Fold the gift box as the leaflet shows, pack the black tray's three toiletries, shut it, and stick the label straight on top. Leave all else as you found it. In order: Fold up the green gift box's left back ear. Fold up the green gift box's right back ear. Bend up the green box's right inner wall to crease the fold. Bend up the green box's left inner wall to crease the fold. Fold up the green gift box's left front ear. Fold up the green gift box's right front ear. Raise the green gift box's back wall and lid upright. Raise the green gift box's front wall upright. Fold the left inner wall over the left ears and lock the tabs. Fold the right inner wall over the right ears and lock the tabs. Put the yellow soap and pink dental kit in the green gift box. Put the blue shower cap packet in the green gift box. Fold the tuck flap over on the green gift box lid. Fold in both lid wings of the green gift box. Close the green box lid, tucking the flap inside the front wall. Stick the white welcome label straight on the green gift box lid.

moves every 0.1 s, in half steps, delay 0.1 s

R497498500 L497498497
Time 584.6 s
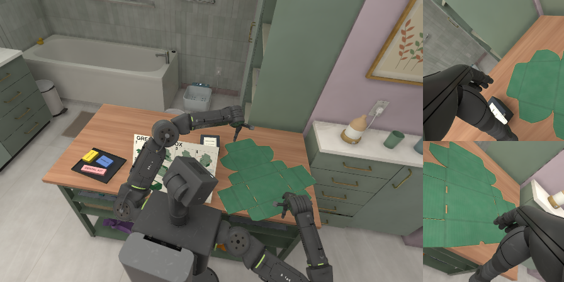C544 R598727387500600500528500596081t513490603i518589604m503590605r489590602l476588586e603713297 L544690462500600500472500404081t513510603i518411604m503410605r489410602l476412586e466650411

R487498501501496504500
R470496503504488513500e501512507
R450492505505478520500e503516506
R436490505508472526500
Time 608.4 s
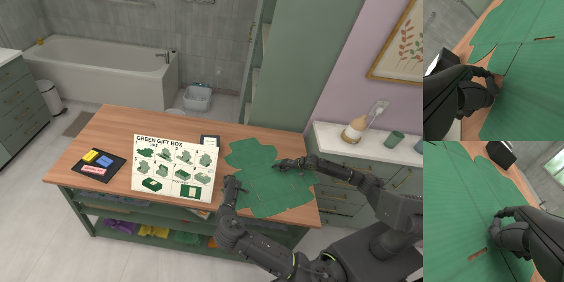C544 R624767469490599507419488557000t527565580i523597600m505534554r492531550l481532546e715727422 L545766436496600507489507401000t527435579i524408602m505466554r492468549l482469546e531699341

Ri502495502 L517502506
Ri502493503 L514498506i501501500
Ri502492503 L510494505
L507494502502502490500i503498499
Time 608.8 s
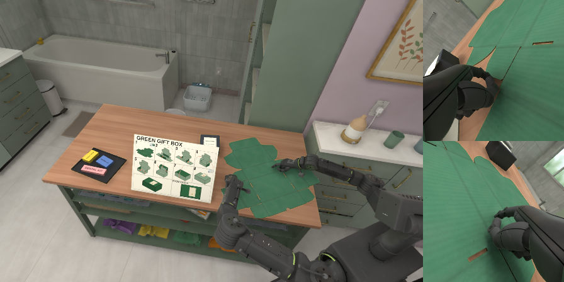C544 R623767469490599507419488557000t527565580i523596600m505534554r492531550l481532546e715727422 L547766437496600508489507401000t527435579i520410603m505466554r492468549l482469546e532698342

Ri503491503 L506494500509502475500
L507494502513502464500i505496499
Ri503490504 L510494502516502458500i506496499
L515494505517502460500i507495499
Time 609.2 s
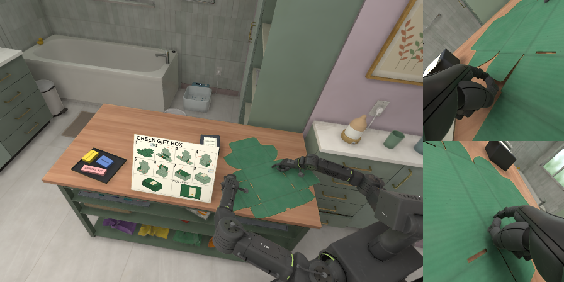C544 R623767469489599507419487557000t527565580i523595601m505534554r492531550l481532546e715727422 L548765437511599512491513401000t527435579i519411603m505466554r492468549l482469546e530700340

Ri503490504 L521496508518502458500i509494498
L528494509515502467500i510494498
Ri504490503 L532492511511502473500i512494497
L538476514505502490500i509496497
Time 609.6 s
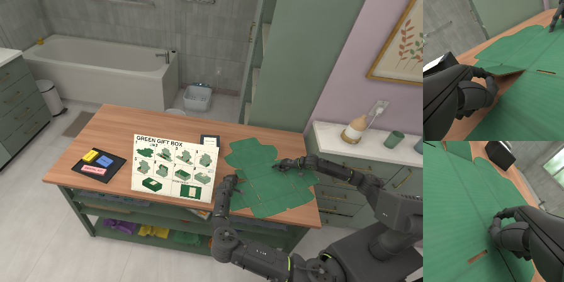C544 R623767469489599507419487557000t527565580i524595601m505534554r492531550l481532546e715727422 L551764439533592522496525403000t527435579i524408602m505466554r492468549l482469546e529710336

L545462518497502506500i506497498e508452529
Ri502488504 L560454523488504519500i505498499e521416552
Ri502487504 L573458528481504529500i503498499
L578474531478502535500i501500500
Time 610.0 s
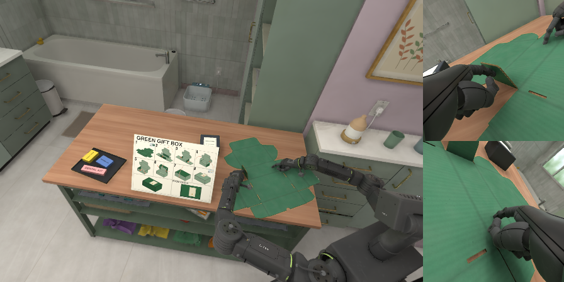C544 R623767469489599507419487558000t527565580i525595601m505534554r492531550l481532546e715727422 L560758442530593518493521403000t527435579i531405601m505466554r492468549l482469546e530704340

Ri502486504 L577496532478502537500
L564520528480500535500i499500500
Ri502485504 L549538520485500531500i498501500e552490567
L532548514491500522500i497501501e535512546
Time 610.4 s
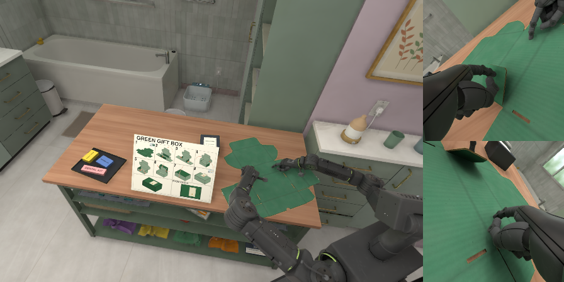C544 R623767469489599507419487558000t527565580i525595601m505534554r492531550l481532546e715727422 L573758447509599505490506401000t527435579i530406601m505466554r492468549l482469546e540690355

Ri501484504 L520550506494500514500i497502501
R500498494 L510538502i497501501
R500472494i501484505 L504524499i497502501
R520466506497500491500i500485504 Li497503502
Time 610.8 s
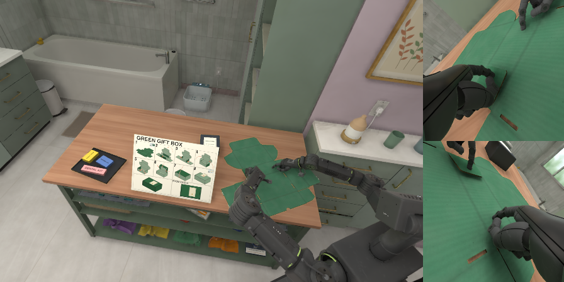C544 R623766469490599506419488557000t527565580i526589603m505534554r492531550l481532546e715727422 L576764448501600504490504401000t527435579i527405600m505466554r492468549l482469546e545692361

R546474520499502493500i499495501 L501522501494500503500i496504502
R577486529500506494500i499507499 Li495506503
R596492536500508494500i499510498 Li495508504
R605494539500508494500i499510498e563480482 Li496510504
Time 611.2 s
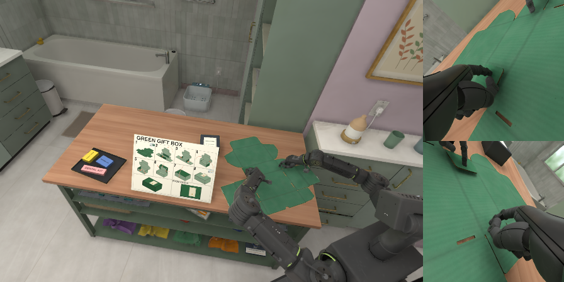C544 R633762472494600506420492559000t527565580i525583605m505534554r492531550l481532546e719724422 L576765449501600505489505401000t527435579i525399598m505466554r492468549l482469546e545692361

R608496542503510494500i499507497 Li497511504
R588506533502508496500 Li497512505
R559520522502506496500 Li498513505
R528522509i500501500 Li498514506
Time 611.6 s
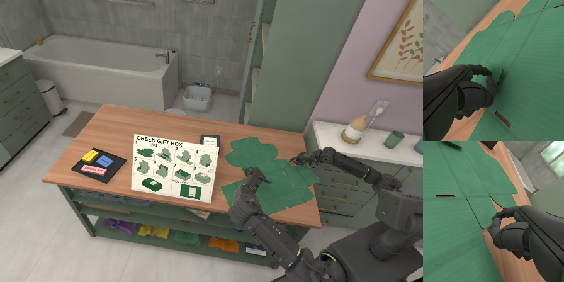C544 R651762479497600507423493563000t527565580i524592602m505534554r492531550l481532546e730721418 L577765449501600505489505401000t527435579i524399598m505466554r492468549l482469546e545693361

R510514505 Li498515506
Li498516506
Li498518506
Li498519507
Li497520507
Li497520507
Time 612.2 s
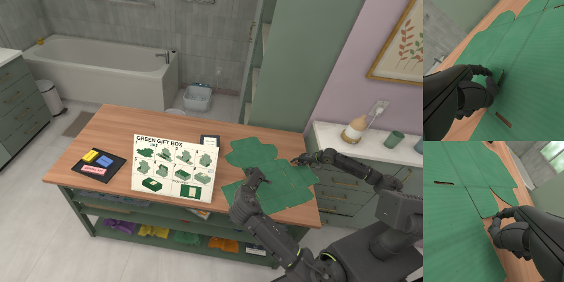C544 R653764480498600508423494564000t527565580i524592602m505534554r492531550l481532546e732722417 L576765450501600505489505401000t527435579i524401599m505466554r492468549l482469546e545692361

Li497521507
R496500498 L496516493i497522507
Li497523507
Li498524507
R497498500 Li497525507
Li497526507
Li497527507
R500502500 Li497528507
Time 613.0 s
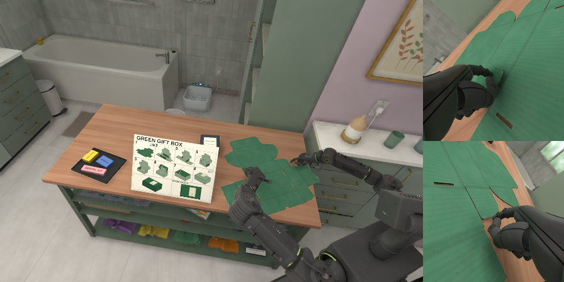C544 R653764480498600508423494564000t527565580i524592602m505534554r492531550l481532546e731722418 L576764450501600506489506401000t527435579i525402600m505466554r492468549l482469546e545692361

R501510504500502500500 Li497529507
R500516506500504500500
R493512501 Li496530506
R487506495 Li496532506
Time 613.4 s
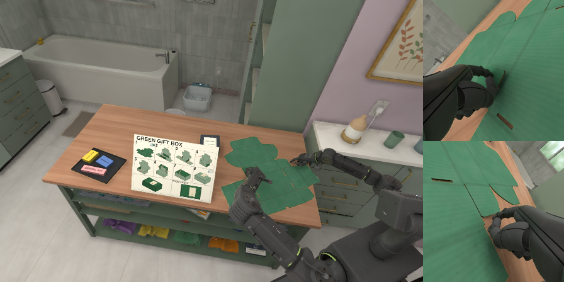C544 R653766481498600507424494565000t527565580i524592602m505534554r492531550l481532546e731722418 L576764450501600506489506401000t527435579i525403600m505466554r492468549l482469546e545692361

R482502492 Li496532506
R482500492 Li497532505
R486496494i502500500
R490492495497500503500i503501499
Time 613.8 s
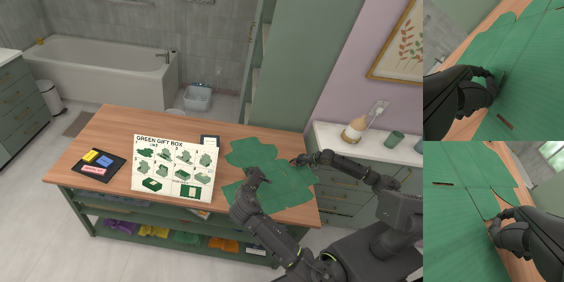C544 R651766480498600508425493566000t527565580i521591603m505534554r492531550l481532546e730723418 L577764450501600506489506401000t527435579i524406601m505466554r492468549l482469546e545692361

R492492497492498515500i503502499 Li497531504
R492494497489498529500i504503498
R492494497486498538500
R487494495484498542500i505505498
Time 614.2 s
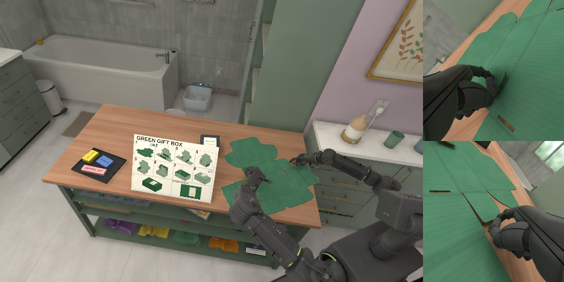C544 R650765480487599503426488566000t527565580i520588603m505534554r492531550l481532546e731724417 L576764450501600506489506401000t527435579i523409602m505466554r492468549l482469546e545692361

R483496494484498542500i506505499
R478496491486498541500i508505498 Li499528503
R473494492489500532500i507505498 Li500523503
R465486489492498518500i508507498 Li501522503
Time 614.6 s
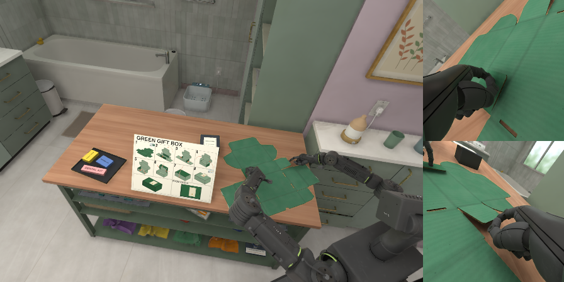C544 R648764479462592495431476568000t527565580i519588603m505534554r492531550l481532546e734727415 L576763450501600507490507401000t527435579i521414604m505466554r492468549l482469546e545692360

R450472481497496500500i509507498e481488515
R434462474502494485500i511506498e469472526 Li501520502
R419466469504494469500i512504498 Li502518502
R410478469504494458500i510500499 Li503517502
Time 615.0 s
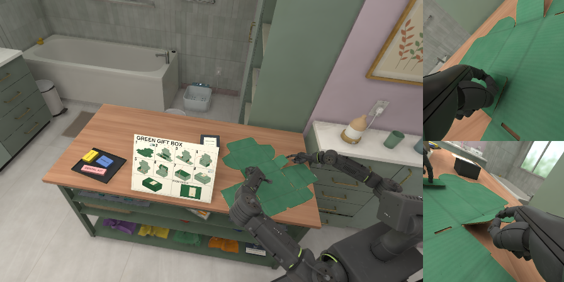C544 R640757476461592495432475568000t527565580i523601598m505534554r492531550l481532546e732726416 L576763449501600507491507401000t527435579i520417605m505466554r492468549l482469546e545692360

R408506469504494452500i507496502 Li504516502
R419528475504496452500i501491505 Li504515502
R438538481506498459500i500492504 Li504514502
R458542484508500468500i499493503 Li504513502
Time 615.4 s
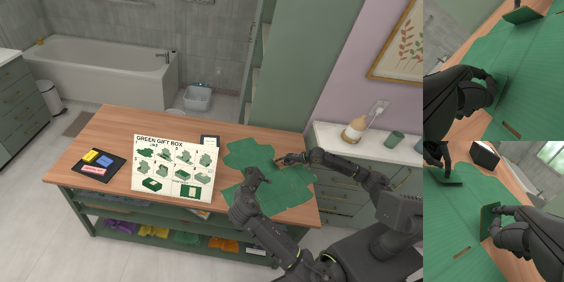C544 R626758470486599498425491566000t527565580i534599598m505534554r492531550l481532546e718722423 L575763449501600507491507401000t527435579i522417605m505466554r492468549l482469546e544692360

R473548489506500480500i497494503 Li504511502
R486546497503500489500i496494503 Li504510501
R494530500i495494503 Li504509501
R500520500500500497500i495493503 Li504508501
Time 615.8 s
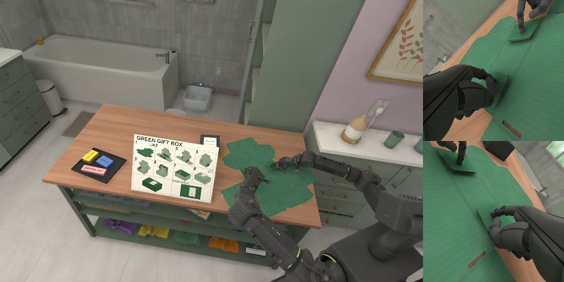C544 R621764469497600502425497566000t527565580i532595600m505534554r492531550l481532546e709723425 L575763449501600507491507401000t527435579i523416605m505466554r492468549l482469546e544692360

Ri495493503 Li505508501
Ri495492503 Li506508501
Ri494492504 Li506507501
R501512504 L509524497i507504501
R498494504497496494500i494491504 L506512497489502502500i507503501
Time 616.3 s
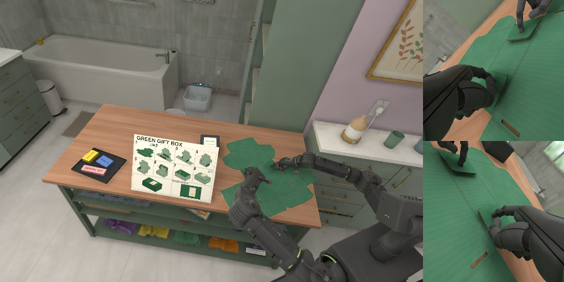C544 R621764468496600503425495566000t527565580i529595600m505534554r492531550l481532546e710724424 L575763449501600507491507401000t527435579i523414604m505466554r492468549l482469546e545692360

R496468504500492497500i493490504 L504494496491500503500i507502501
R501432504504490504500i493491503e508466506 L500470494496498501500i506503501
R515406502508492509500i496494501 L493444487501498501500
R548406499510496510500i499501499 L485424481508498500500i501498499
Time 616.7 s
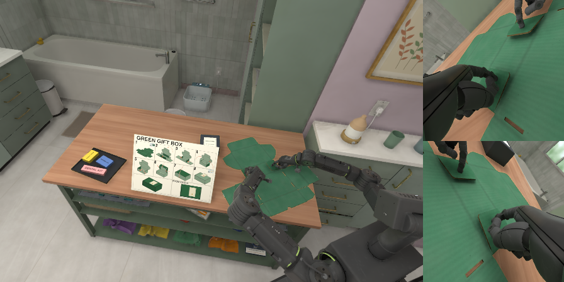C544 R620760470496600503422495563000t527565580i522586604m505534554r492531550l481532546e710721425 L575762449501600505492505400000t527435579i529415604m505466554r492468549l482469546e544691360

R577428497508498509500i503506498 L481426477511500500500i498496498e480470464
R601462496i504508498 L490440471510506499500i496494498e480472461
R612490494501500499500 L505456465507514499500i496494498
R618506491499500496500 L524476461503522500500i496496499
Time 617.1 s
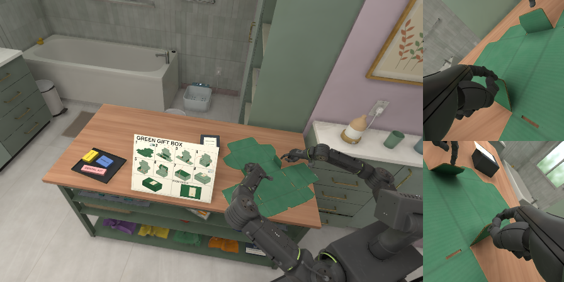C544 R632746469490599509421487561000t527565580i523590603m505534554r492531550l481532546e723716422 L572749446501599511492511401000t527435579i528412603m505466554r492468549l482469546e540685352

R616510487497500494500 L538494459500526500500
R618510486497500494500 L544506459497526500500
R618510486 L548510461497526500500
R619510487500500494500 L547512462496526501500
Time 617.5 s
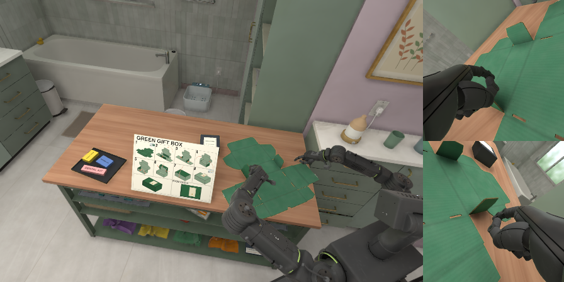C544 R653747468493599508421489561000t527565580i524592602m505534554r492531550l481532546e740715414 L578747439502599512477512403000t527435579i524408602m505466554r492468549l482469546e538683348

R616512487499500493500 L547518462496526501500
R616512487 L542532466496524501500e501508507
R607522485497500494500 L536546472497520500500e502514511
R581550487 L523562481497514500500
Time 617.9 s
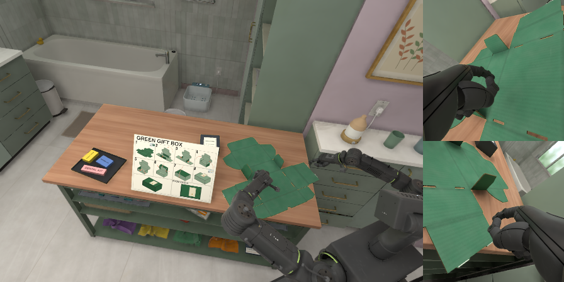C544 R674749466496600508421492561000t527565580i524592602m505534554r492531550l481532546e754712403 L586750432503600509462509408000t527435579i524408602m505466554r492468549l482469546e537684347

R551574488 L512566489
R522576491 L503560494
R503560492 L500544497
R497534494 L500524497
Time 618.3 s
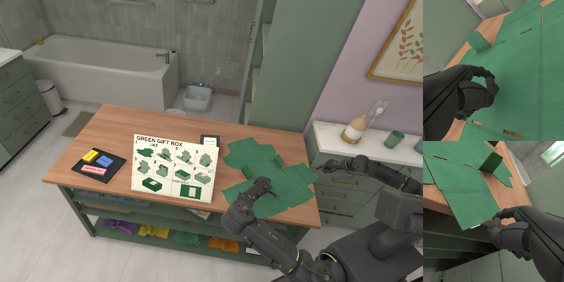C544 R686760464497600507421493561000t527565580i524592602m505534554r492531550l481532546e760711396 L589761430503600507456508410000t527435579i524408602m505466554r492468549l482469546e537689350

hold
hold
hold
R499500501 L500506500501500499500
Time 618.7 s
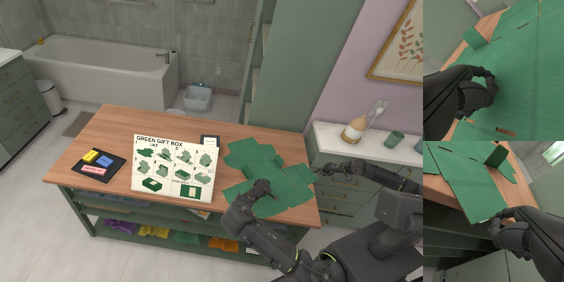C544 R686764463497600507421494561000t527565580i524592602m505534554r492531550l481532546e759712396 L590764430503600508456508410000t527435579i524408602m505466554r492468549l482469546e537691351

R501500504501500499500 L501512501
R504502507 L503518503
R504502507 L501518504
L501518504
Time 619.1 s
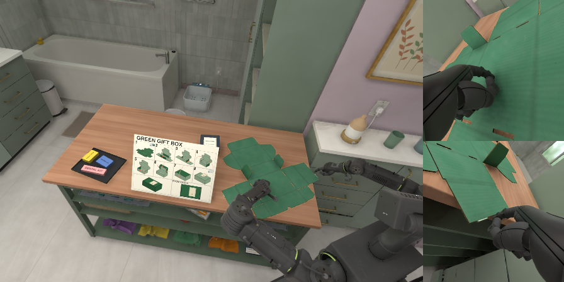C544 R686765465498600508421494561000t527565580i524592602m505534554r492531550l481532546e759712396 L590766431504600508456509410000t527435579i524408602m505466554r492468549l482469546e537693352

L501524504500498500500
R499506501
R497512500 Li499502501
R493512498
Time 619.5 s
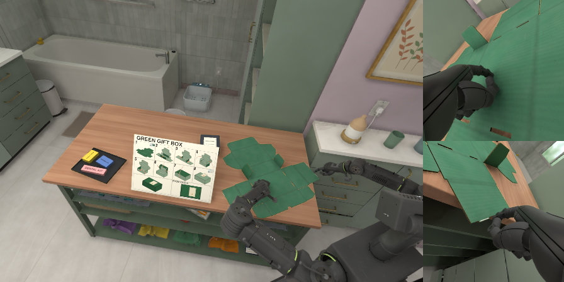C544 R686765465498600508421494561000t527565580i524592602m505534554r492531550l481532546e759712397 L590767431506599511457512411000t527435579i525404600m505466554r492468549l482469546e537695352

R487506495
R486502494
R486500494499500501500i501501499 Li498505502
R489504494493498512500 Li498505503
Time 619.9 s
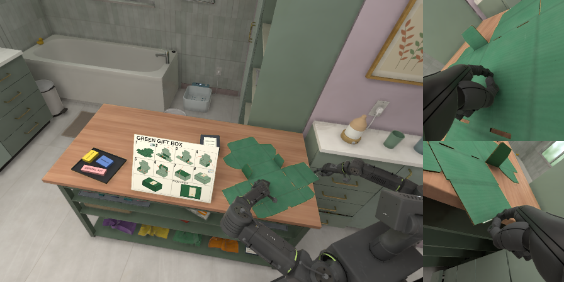C544 R685766464498600508421493561000t527565580i521590603m505534554r492531550l481532546e758713397 L590767432506599511457513411000t527435579i525403600m505466554r492468549l482469546e537696352

R493506496486498526500 Li498506503
R496506498482498536500i505504498
R496502498482498539500i506505498 Li498508504
R494494497483498540500i507506498 Li498509504
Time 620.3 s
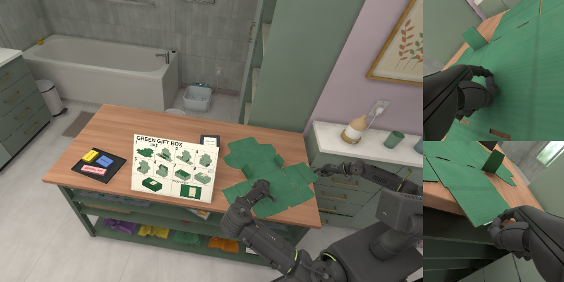C544 R684767464482598500423486562000t527565580i519588603m505534554r492531550l481532546e759713397 L590767432506599512457513411000t527435579i524404601m505466554r492468549l482469546e537696352

R492486497483498540500i508506498
R487480495483498540500 Li499510503
R482474492483498538500i509507498e499504501
R473468489485498533500i510507498e499502501
